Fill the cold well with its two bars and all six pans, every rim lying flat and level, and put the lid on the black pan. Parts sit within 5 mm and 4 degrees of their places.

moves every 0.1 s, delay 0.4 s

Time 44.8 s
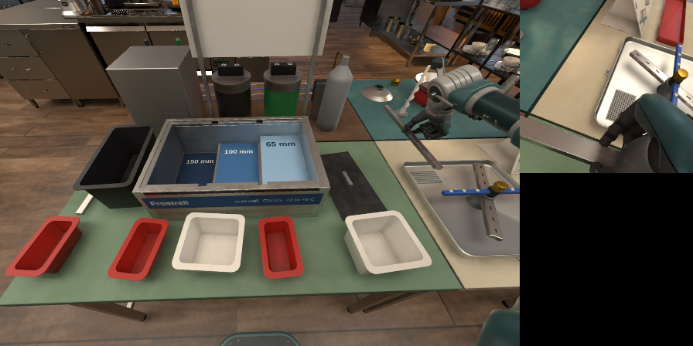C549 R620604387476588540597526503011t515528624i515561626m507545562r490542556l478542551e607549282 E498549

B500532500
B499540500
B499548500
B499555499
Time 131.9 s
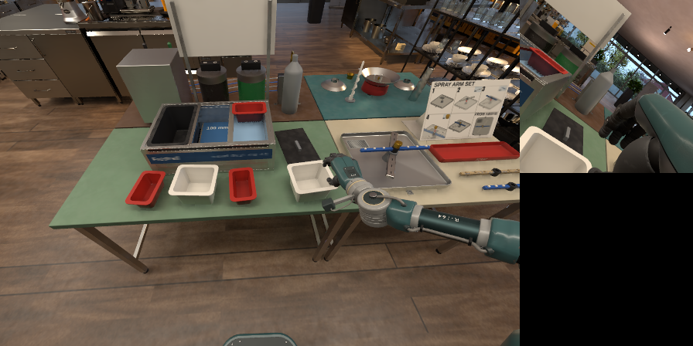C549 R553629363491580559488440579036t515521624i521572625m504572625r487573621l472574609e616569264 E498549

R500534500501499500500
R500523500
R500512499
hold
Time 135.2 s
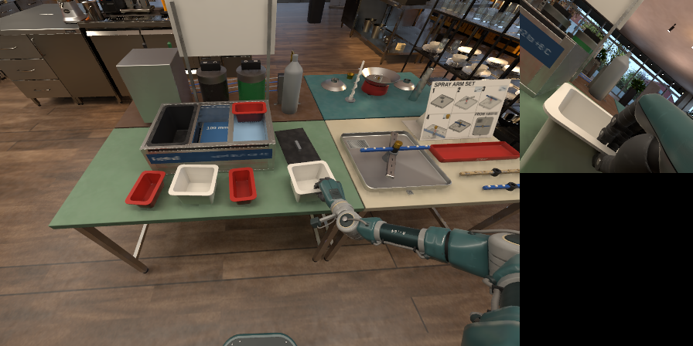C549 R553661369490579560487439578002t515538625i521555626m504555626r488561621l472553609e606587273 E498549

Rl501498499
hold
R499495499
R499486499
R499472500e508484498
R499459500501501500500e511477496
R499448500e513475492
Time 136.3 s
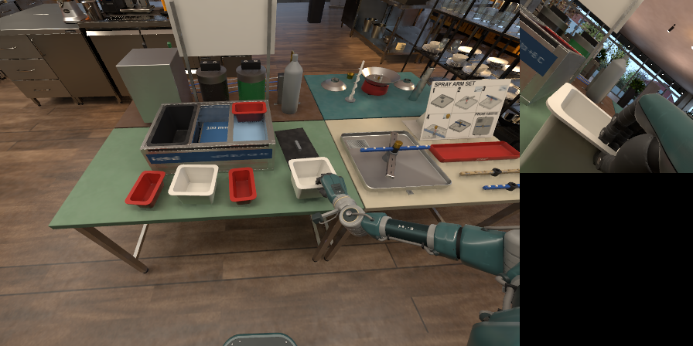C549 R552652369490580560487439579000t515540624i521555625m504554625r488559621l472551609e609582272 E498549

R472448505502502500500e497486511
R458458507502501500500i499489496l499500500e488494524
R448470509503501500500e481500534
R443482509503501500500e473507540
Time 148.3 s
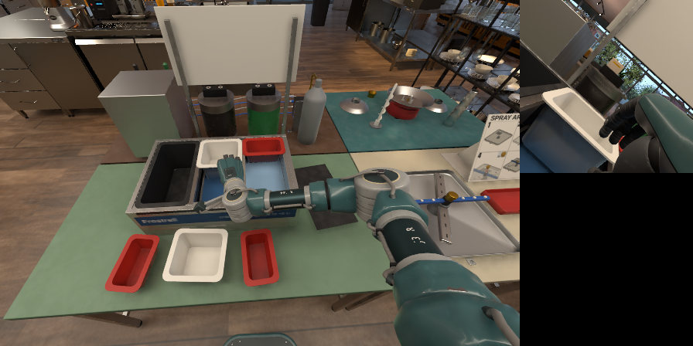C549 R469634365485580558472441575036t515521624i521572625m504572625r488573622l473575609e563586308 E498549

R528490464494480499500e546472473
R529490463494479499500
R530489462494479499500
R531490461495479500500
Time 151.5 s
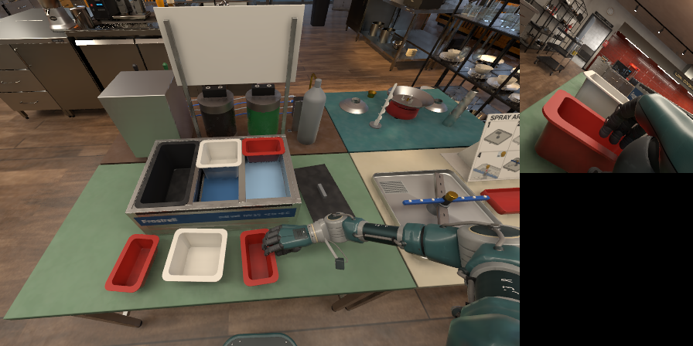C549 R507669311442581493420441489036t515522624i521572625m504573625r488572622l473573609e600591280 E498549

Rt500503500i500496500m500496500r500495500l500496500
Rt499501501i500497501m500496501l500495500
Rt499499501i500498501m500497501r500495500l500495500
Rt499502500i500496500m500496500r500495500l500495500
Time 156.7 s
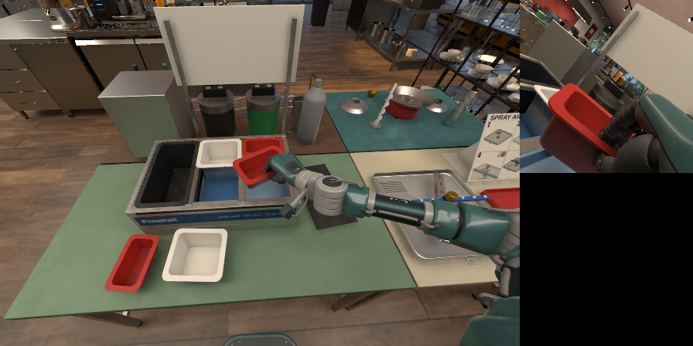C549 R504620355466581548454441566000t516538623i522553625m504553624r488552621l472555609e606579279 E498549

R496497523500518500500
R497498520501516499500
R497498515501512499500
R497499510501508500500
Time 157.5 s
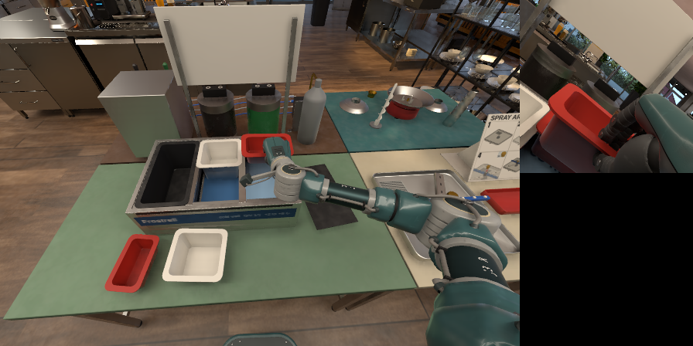C549 R503619374492581558489441580000t516538623i522553625m504553624r488552621l472555609e588589293 E498549

R498505498498499498500
R498512497495499497500
R497519497493498496500
R498524497493498496500
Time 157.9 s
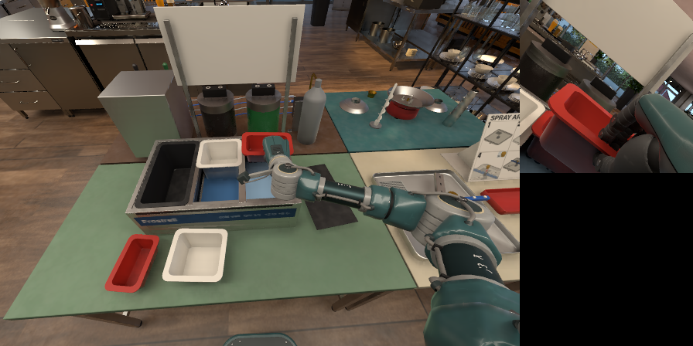C549 R503619375493581559491441580000t516538623i522553625m504553624r488552621l472555609e587589294 E498549

R498527497
R499527497498499499500e497508498
R499526497e497509497
R499524499e496509497
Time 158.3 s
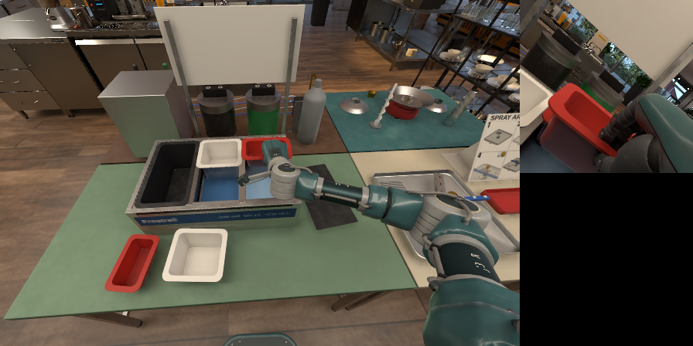C549 R503624374495585553487447584000t516538623i522553625m504553624r488552621l472555609e586589295 E498549

R499523498e496511496
R499519499e496509497
R499511498
R499504499
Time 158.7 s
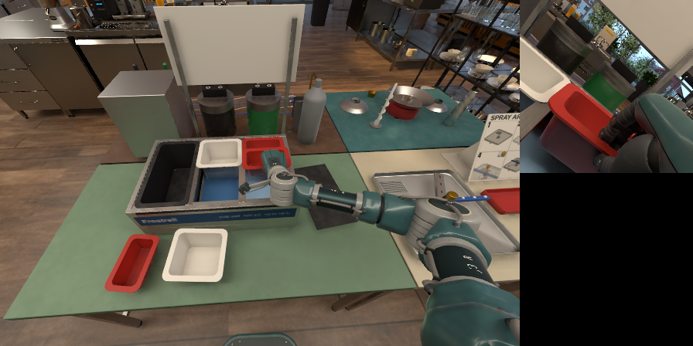C549 R503635374496586550485450585000t516538623i522553625m504553624r488552621l472555609e584592294 E498549

hold
Rt499508498m500497499
hold
R499499499501500500500
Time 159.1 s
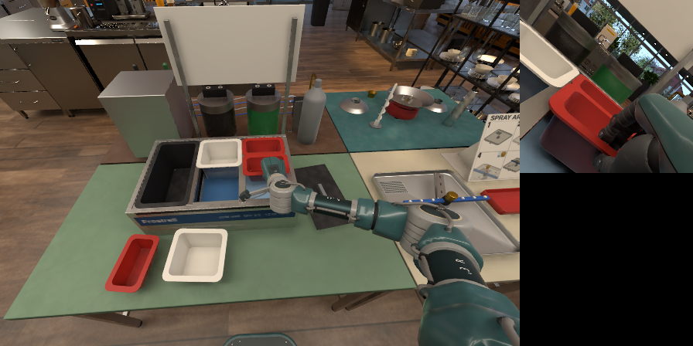C549 R503642374496586550485450585000t516538623i522553625m504553624r488552621l472555609e583596293 E498549

R498500499
R498502499
R498503500
R499503499
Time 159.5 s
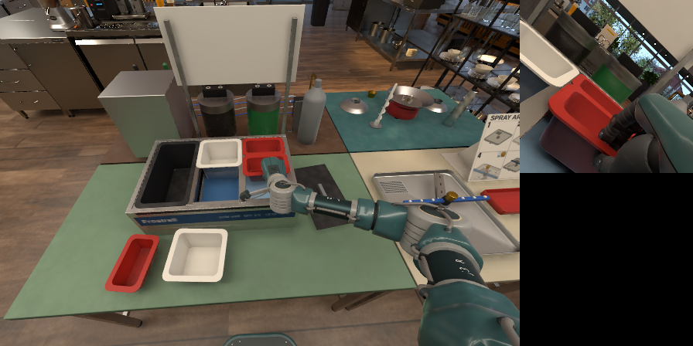C549 R503642374496586550485450585000t515538624i522553625m504552624r488552621l472555609e583596293 E498549

R499503499
R499503499
R499502501
R499501502
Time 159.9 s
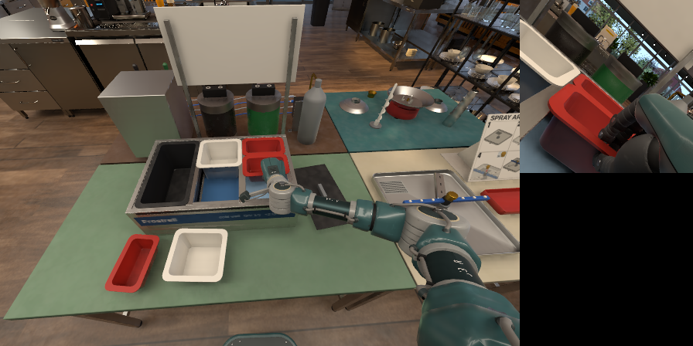C549 R502643374496586551485449585000t515538624i522553625m504552624r488552621l472555609e582597293 E498549

hold
R499500498
hold
hold
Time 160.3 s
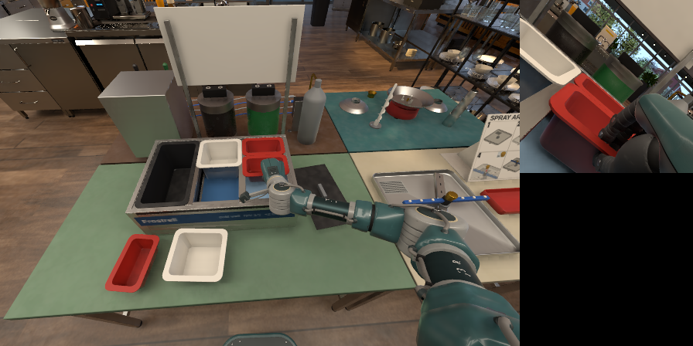C549 R502644375496586551485449585000t515538624i522553625m504552624r488552621l472554609e582598293 E498549

hold
hold
hold
R500501499t500505499i499496499m500498499r500499500
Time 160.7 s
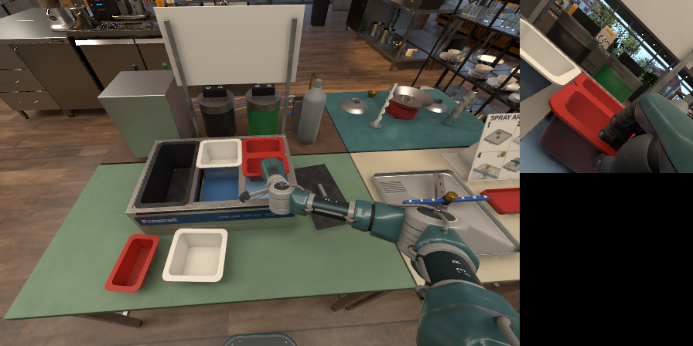C549 R502644374496586551485449585000t515538624i522553625m504552624r488552621l472554609e582598293 E498549

Rt500499500i500499500m500499500r500499500
Ri500501500m500501500r500501500l500501500
Rt500498500i500501500m500502500r500502500l500502500
R499501499t500498500i500502500m500503500r500503500l500503500
Rt500497500i500503500m500503500r500503500l500504500
Rt500491500i500510499m500509500r500508500l499510500
Rt500493500i500509500m500509501r500509500l500508501
Rr500508500l500508500
hold
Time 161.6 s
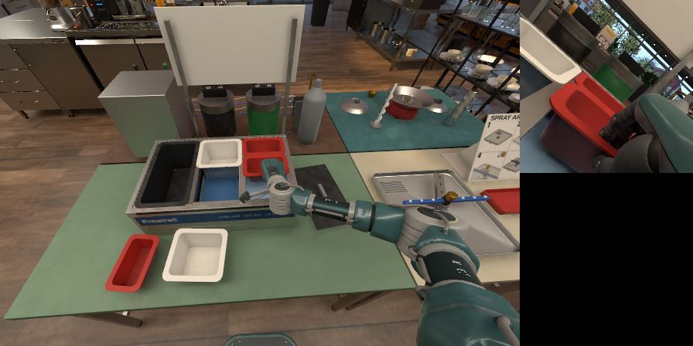C549 R502645374496586551485449585004t515536624i522555626m504555624r488554621l473556609e582598292 E498549

Ri499501500m500501500r500502500l500502500
hold
hold
hold
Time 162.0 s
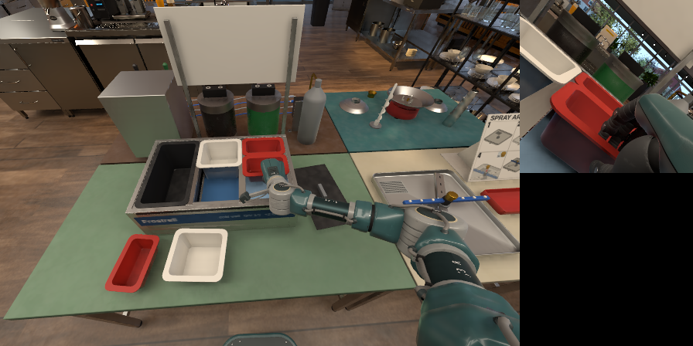C549 R502645374496586551485449585020t515529624i522564625m504564625r488564621l472566609e582598292 E498549

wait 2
R500492495t500495500i500506500m500506500r500506500l500505500
R500485490501500500500t500493500i500507500m500508500r500507500l500507500
R500479485503503501500
R498478481504505502500
R497479480506508502500
R497481482507510503500e495507498
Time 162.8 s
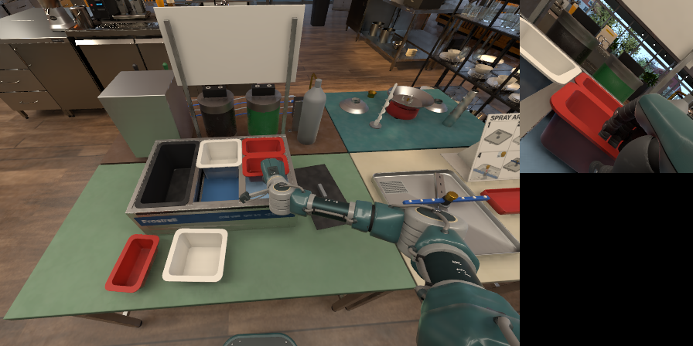C549 R502644374496586551485449585024t515527624i521566626m504566625r488567621l473569609e582598292 E498549

R496487485506509502500
R497491489505506502500
R498495494503503501500
hold
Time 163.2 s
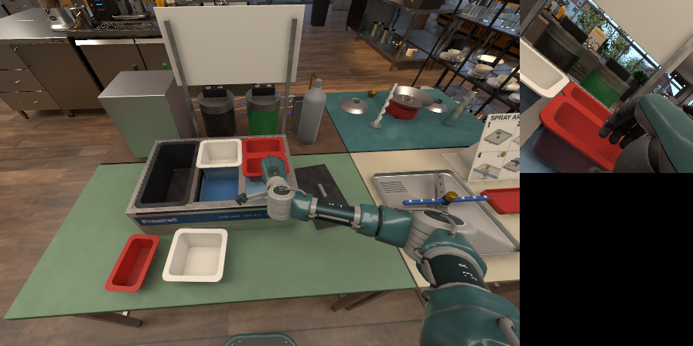C549 R502635368497583556492444583036t515522624i521572626m504573625r488572621l473575609e584598291 E498549

hold
hold
hold
hold
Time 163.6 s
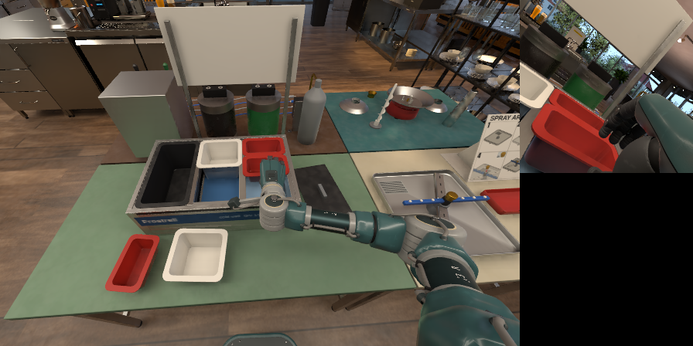C549 R502631363500579561501439579036t515521624i521572626m504573625r488572621l473575609e582601290 E498549

B496503500
B488509500
B479516500
B470522500
R497499496 B463528499
R499500498 B456533499
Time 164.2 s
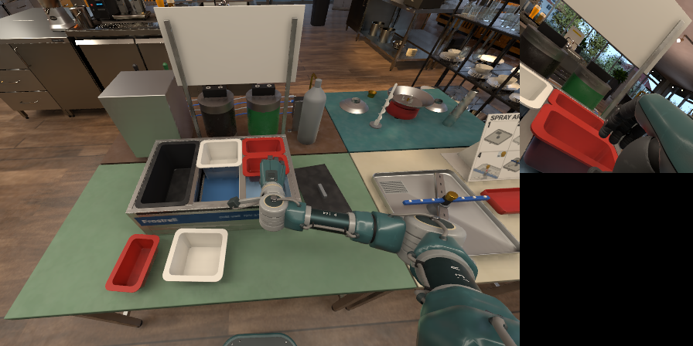C549 R502631363500579561502439579036t515521624i521572626m504573625r488572621l473575609e582601290 E498549

B450537499
B446539500
B443542499
B441543499
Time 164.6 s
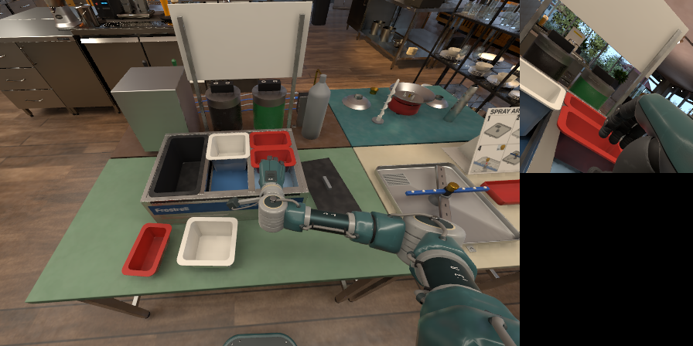C549 R502631363500579561501439579036t515521624i521572626m504573625r488572621l473575609e583601292 E498549

B441544499
B442543500
B445542500
B448539499
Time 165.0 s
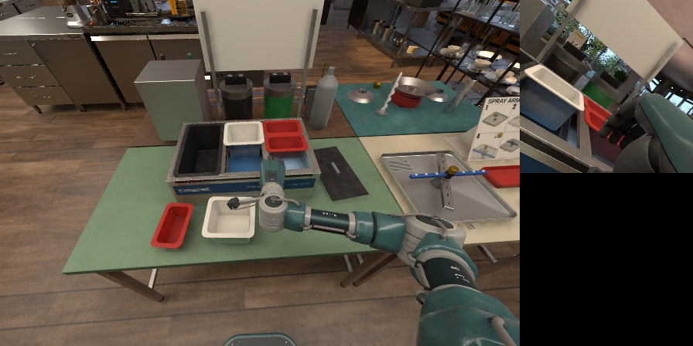C549 R502631363500579561502439579036t515521624i521572626m504573625r488572621l473575609e584601293 E498549

B453535499
B459530499
B467524500
B475518500
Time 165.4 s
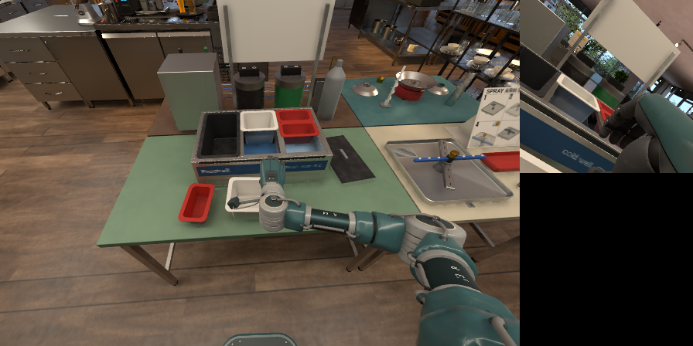C549 R502631364500579561501439579036t515521624i521572626m504573625r488572621l473575609e584601293 E498549

B483512500
B492506500
hold
hold
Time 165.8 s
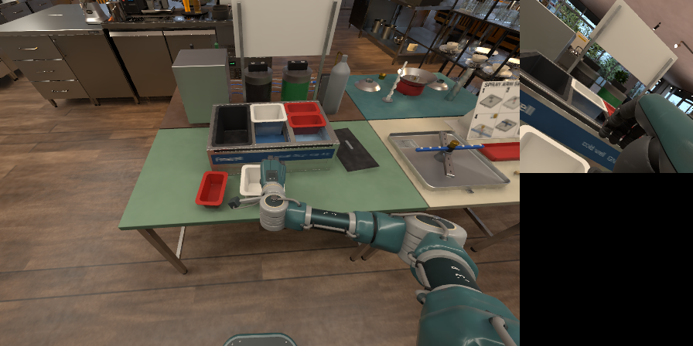C549 R503631364500579561502439579036t515521624i521572626m504573625r488572621l473575609e584601292 E498549

hold
hold
hold
hold
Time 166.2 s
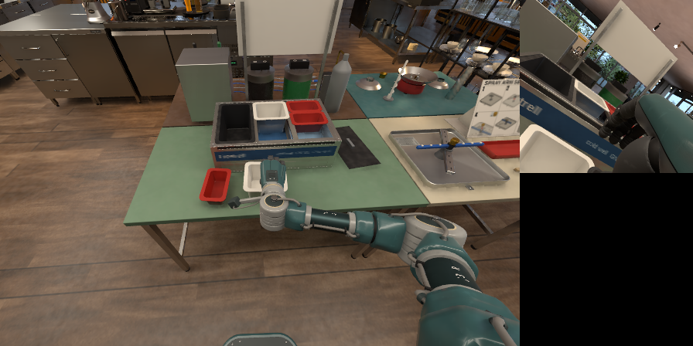C549 R503631364500579561502439579036t515521624i521572626m504573625r488572621l473575609e582601290 E498549

hold
hold
R499507499
R499516498
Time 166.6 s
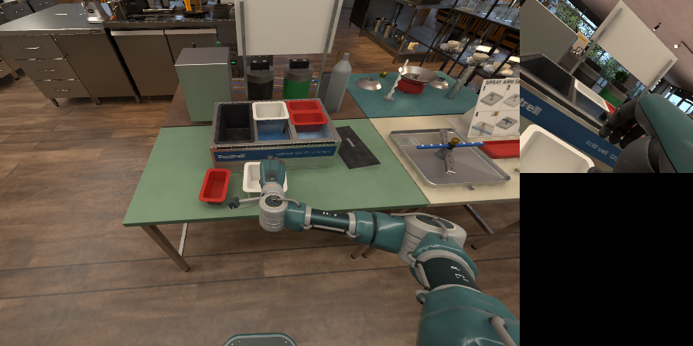C549 R502631363500579561502439579036t515521624i521572626m504573625r488572621l473575609e582601290 E498549

R498529498
R498536498e494512494
R498540498500500499500e492512495
R498537498e492511495
R498530498
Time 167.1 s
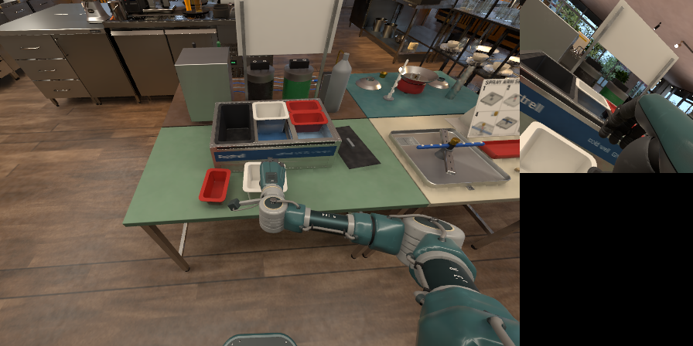C549 R502634363500579561502439579036t515521624i521572626m504573625r488572621l473575609e582602289 E498549

R499521498
R499510499500499500500
hold
hold
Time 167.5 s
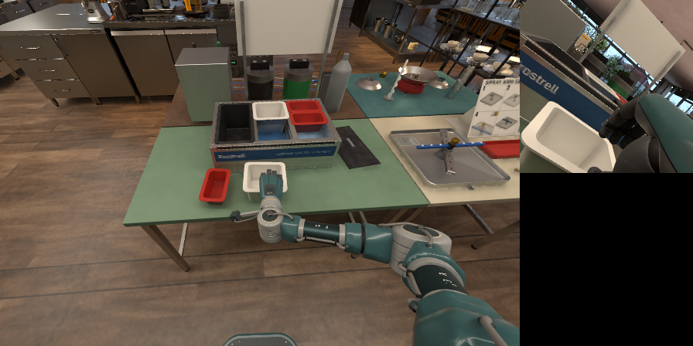C549 R502649363501579561501439579036t515521624i521572626m504573625r488572621l473575609e578608287 E498549

hold
R499504502
R499509506
R499512508
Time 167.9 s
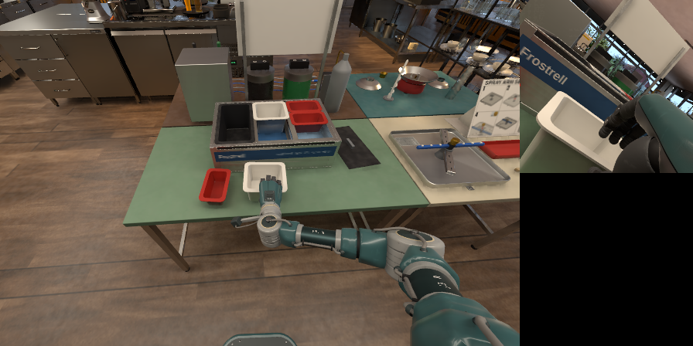C549 R502655363501579561501439579036t515521624i521572626m504573625r488572621l473575609e577610286 E498549

R499512508t500503500i500497500m500497500r500498500l500497500
R499511507i500498500m500499500r500497500
R499510506t500509499i500495499m500498500
R499506504t500501500i500498500
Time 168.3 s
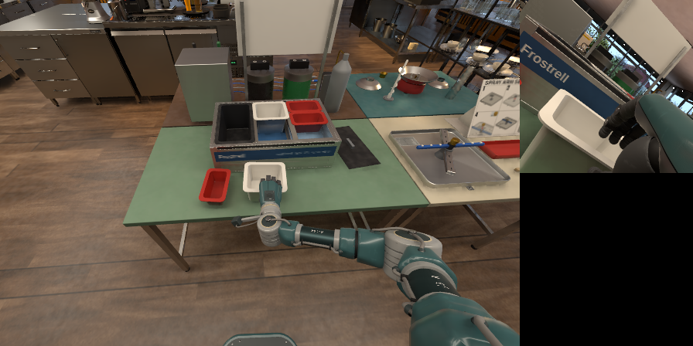C549 R502658365501579561501439579036t515521624i521572626m504573625r488572621l473575609e576610286 E498549

Rt500506499i500496499m500497500
Rt500497500i500501500m500499500
Rt500500501i500498500m500498500r500498500l500497500
Rt500501501i500497501m500495500r500496500l500495500
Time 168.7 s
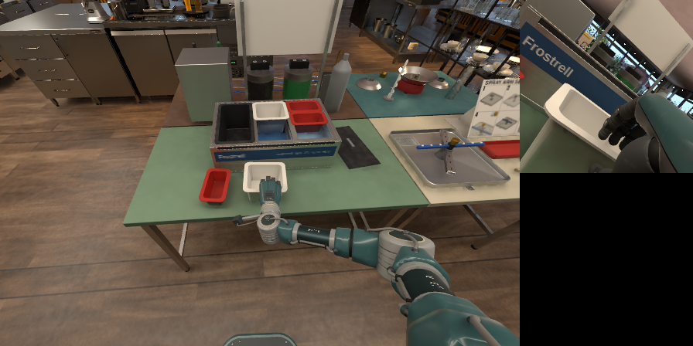C549 R501662368501579561501439579028t515527624i521568625m504571625r488570621l473572609e574612286 E498549

Rl500495500
Rt500505500i500495500m500495500r500496500l500495500
Rt499505500i500494500m500495500r500496500l500495500
Ri500494500m500495500r500496500l500495500
Rt500505500i500494500m500495500r500496500l500495500
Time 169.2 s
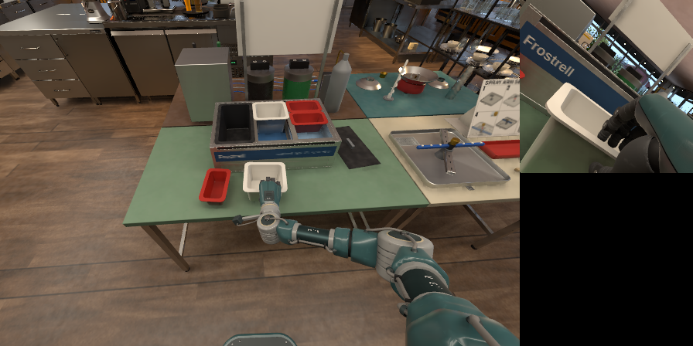C549 R501662368500579561501439579023t515528625i521565626m504566625r488567621l473568609e573612286 E498549

Rt500505500i500494500m500495500r500496500l500495500
Rt500505500i500494500m500495500r500496500l500495500
Rt500505500i500499499m500495500r500496500l500495500
Rt500500499m500495500r500496500l500495500
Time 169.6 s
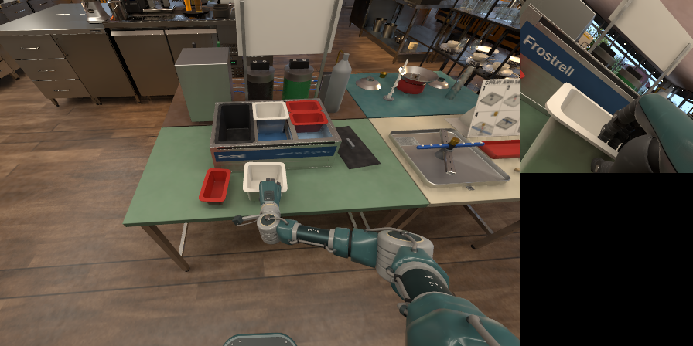C549 R501662368500579561501439579012t515533625i521559626m504560625r488562621l473562609e573612286 E498549

Rt500504499i500495499m500499500r500494500l500494500
Rt501511496i500491498m501498498r500499500l500495500
Rt502519493i499488496m501497497r500498499l500499499
Rt502521492i499488495m501496497r500498499l500498499
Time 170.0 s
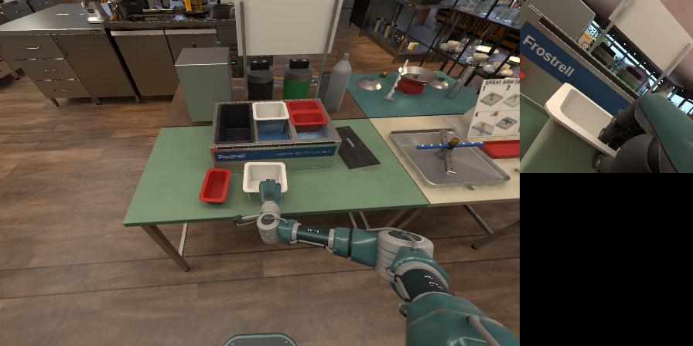C549 R501662369501579561501439579003t515537625i521556626m504555626r488558621l473556609e573612286 E498549

Ri499489496r500498499
Rt502519493m500497499l500499500
Rl501499500
R499499500i499488495
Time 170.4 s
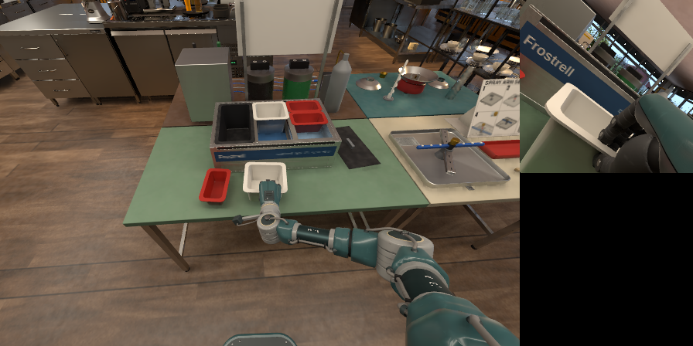C549 R501662368501579561501439579000t515538624i521553626m504554625r488555621l472553609e573612287 E498549

hold
R499499500
hold
hold
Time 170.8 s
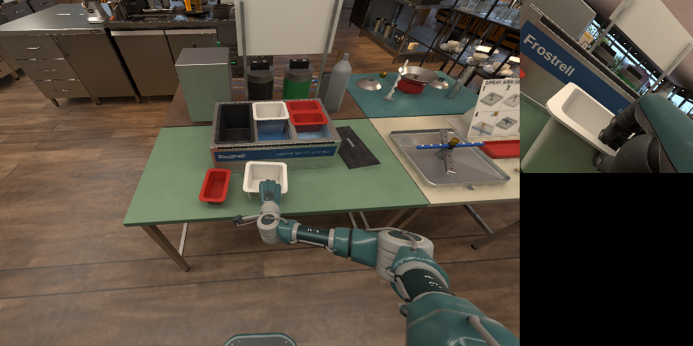C549 R501662369501580561501439580000t515538624i521554626m504554625r488555621l473552609e573612287 E498549

R499491499
R499481499e506492505
R499468500e510487507
R499459499502498500500e513484507
R499449499503497500500e516482506
R499444499503497500500e516480506
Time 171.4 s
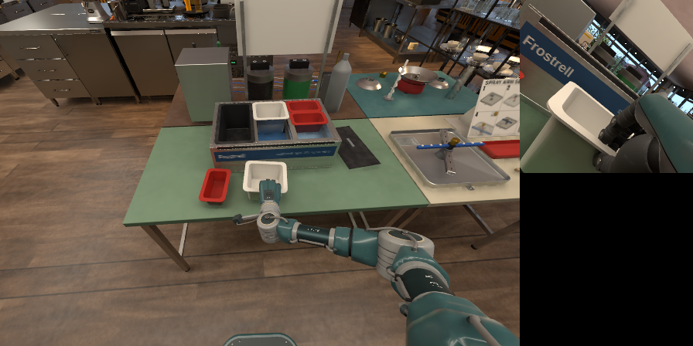C549 R501662369501580560501440580000t515538624i521553626m504554625r488555621l473552609e574611287 E498549

R499442500503497500500e514478507
R499443502504497500500e513477508
R499444508504496500500e511476509
R499447516504496500500e508476510
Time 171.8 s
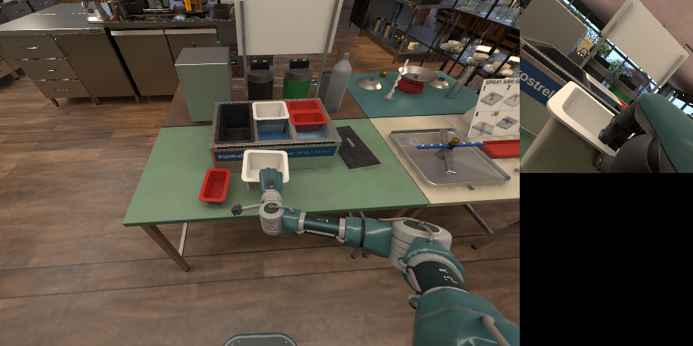C549 R501643368499578562499438578000t515538624i521553626m504554625r488555621l473552609e579605289 E498549

R499457525504496500500e503479511
R498471531504496500500e498485510
R498485528e496491508
R499493521502498500500e496495505
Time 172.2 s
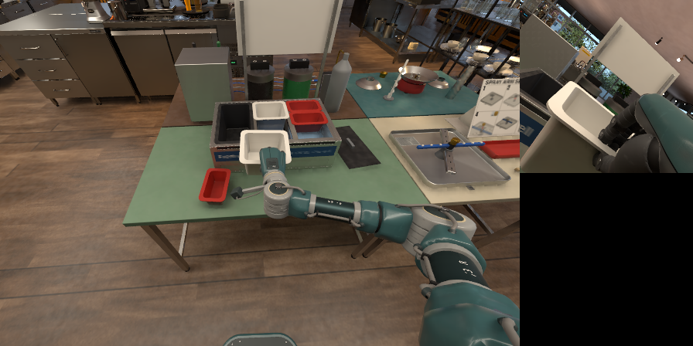C549 R501621371496575566495434575000t515538624i521553626m504553625r488555621l473552609e584596292 E498549

R499498510e498498503
hold
hold
Rt501518493i499487495m500498499
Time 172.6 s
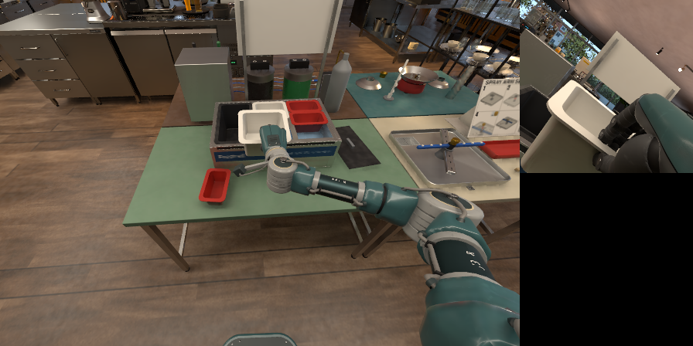C549 R501610382493573568491432573000t515538624i521553626m504553625r488555621l473552609e584589296 E498549

R499499499
B503499500
B510496500
B521492500
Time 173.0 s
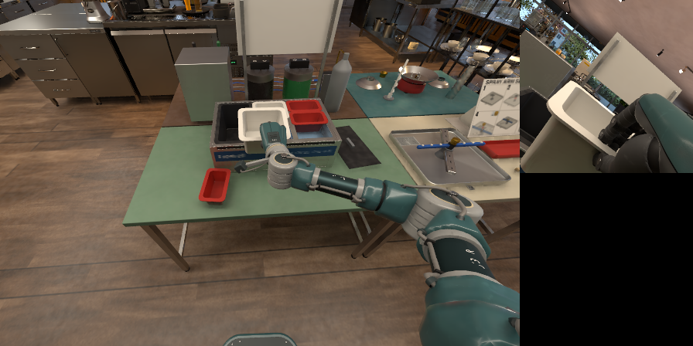C549 R501610384492573568491431572000t515538624i521553626m504554625r488555621l473552609e583589297 E498549

B532488500
B542485500
B547483500
B549483499
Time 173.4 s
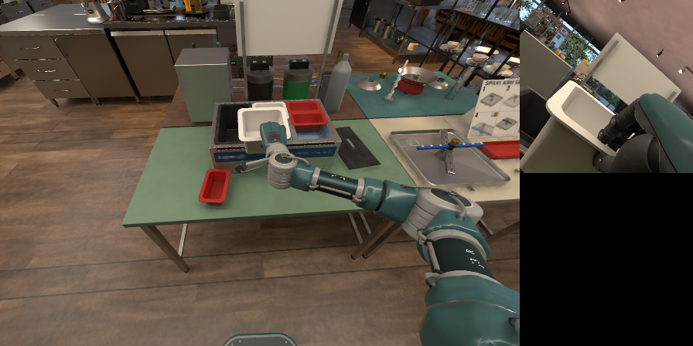C549 R501610385492572569491431572000t515538624i522553626m504554625r488555621l473552609e583589297 E498549

B547483499
B543484499
B536487500
B526491500
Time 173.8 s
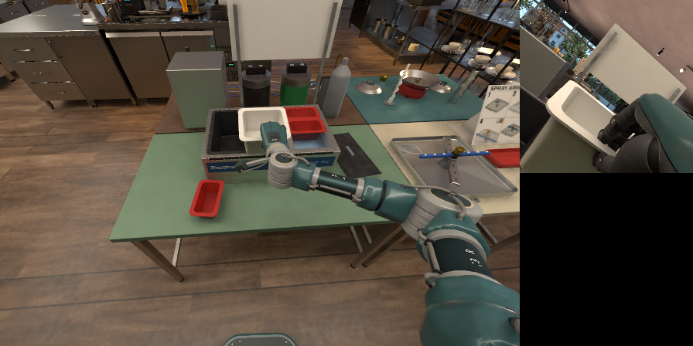C549 R501610385492573568491431572000t515538624i522553626m504554625r488555621l473552609e582589295 E498549

B515495500
hold
hold
hold
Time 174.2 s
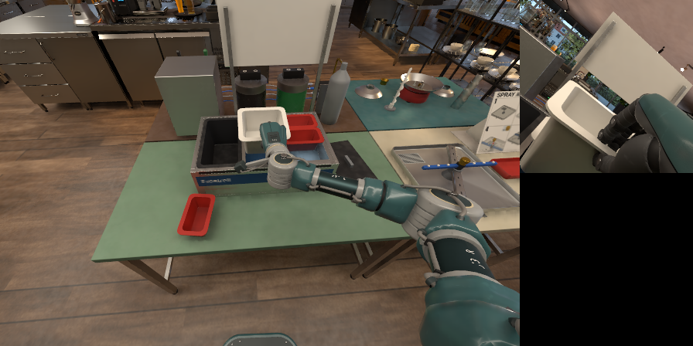C549 R501610383492573568491431572000t515538624i522553626m504554625r488555621l473552609e582589295 E498549

hold
Rt502517493i498486494m500499499r501498499l501499499
hold
hold
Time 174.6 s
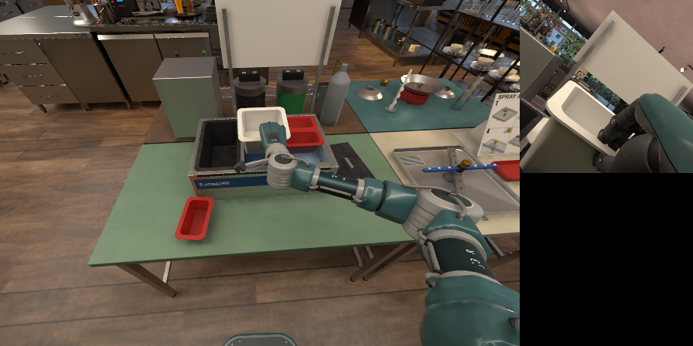C549 R501610383492572569491431572000t515538624i522553626m504554625r488555621l473552609e583589297 E498549

hold
R499502498498500500500t501518494i496487494m500499500r500499500l501500500
R499506499494501499500
R499510499491502499500
